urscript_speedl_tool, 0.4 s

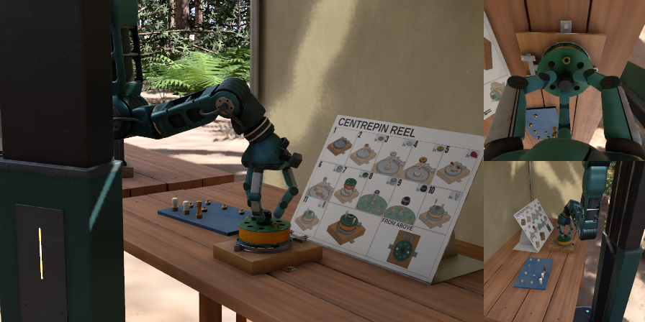R 50 376 1455, 0 100 0, -99 0 -11, 34, tips 0 -24 152, 22 13 152, -22 13 152. Base. Camera 477, 0 18 98, 100 -1 0

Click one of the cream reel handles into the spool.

speedl(in_tool([0.001, 0.000, -0.010, 0.00, 0.00, 0.00]), a=5)
rq_move(195)
set_thumb([0.000, -0.001, 0.001])
set_index([-0.002, -0.001, 0.002])
set_middle([0.002, -0.001, 0.002])
set_base([0.000, 0.000, 0.000])
